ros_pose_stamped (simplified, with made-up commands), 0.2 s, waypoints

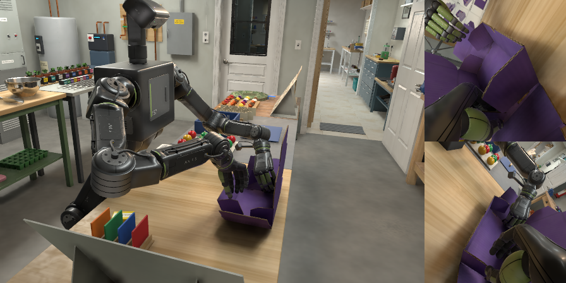R 403 -124 109, 20 -1 -98, 7 100 1, 20, tips 15 31 123, 21 65 125, 4 67 125, -13 65 122, -27 68 109. L 492 110 20, 38 -4 -92, 5 100 -2, 0, tips 15 -41 124, 20 -53 126, 4 -52 124, -12 -52 120, -27 -51 109. Base. Camera 594 -1028 617, -26 90 -34, 96 29 3
right_pose: {position: {x: 0.4033, y: -0.1237, z: 0.1086}, orientation: {x: 0.033, y: 0.994, z: 0.001, w: 0.101}}
right_gripper: {position: 0.0198}
right_thumb: {thumb_x: 0.0153, thumb_y: 0.0311, thumb_z: 0.1234}
right_index: {index_x: 0.0210, index_y: 0.0646, index_z: 0.1246}
right_middle: {middle_x: 0.0041, middle_y: 0.0671, middle_z: 0.1250}
right_ring: {ring_x: -0.0126, ring_y: 0.0653, ring_z: 0.1217}
right_little: {little_x: -0.0272, little_y: 0.0677, little_z: 0.1093}
left_pose: {position: {x: 0.4921, y: 0.1095, z: 0.0202}, orientation: {x: 0.024, y: 0.980, z: -0.013, w: 0.196}}
left_gripper: {position: 0.0000}
left_thumb: {thumb_x: 0.0147, thumb_y: -0.0411, thumb_z: 0.1242}
left_index: {index_x: 0.0204, index_y: -0.0529, index_z: 0.1262}
left_middle: {middle_x: 0.0035, middle_y: -0.0522, middle_z: 0.1241}
left_ring: {ring_x: -0.0120, ring_y: -0.0519, ring_z: 0.1204}
left_little: {little_x: -0.0271, little_y: -0.0506, little_z: 0.1090}
base: {forward: 0.0000, left: 0.0000, turn_left: 0.000}

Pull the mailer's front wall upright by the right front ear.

right_pose: {position: {x: 0.4095, y: -0.1251, z: 0.0752}, orientation: {x: 0.035, y: 0.994, z: 0.003, w: 0.101}}
right_gripper: {position: 0.0158}
right_thumb: {thumb_x: 0.0152, thumb_y: 0.0316, thumb_z: 0.1243}
right_index: {index_x: 0.0210, index_y: 0.0627, index_z: 0.1247}
right_middle: {middle_x: 0.0041, middle_y: 0.0621, middle_z: 0.1255}
right_ring: {ring_x: -0.0126, ring_y: 0.0624, ring_z: 0.1217}
right_little: {little_x: -0.0272, little_y: 0.0644, little_z: 0.1093}
left_pose: {position: {x: 0.4926, y: 0.1125, z: 0.0092}, orientation: {x: 0.023, y: 0.982, z: -0.010, w: 0.189}}
left_thumb: {thumb_x: 0.0203, thumb_y: -0.0755, thumb_z: 0.1059}
left_index: {index_x: 0.0192, index_y: -0.0314, index_z: 0.1160}
left_middle: {middle_x: 0.0045, middle_y: -0.0439, middle_z: 0.1202}
left_ring: {ring_x: -0.0120, ring_y: -0.0497, ring_z: 0.1198}
left_little: {little_x: -0.0269, little_y: -0.0491, little_z: 0.1085}
base: {forward: -0.0001, left: -0.0001, turn_left: 0.000}
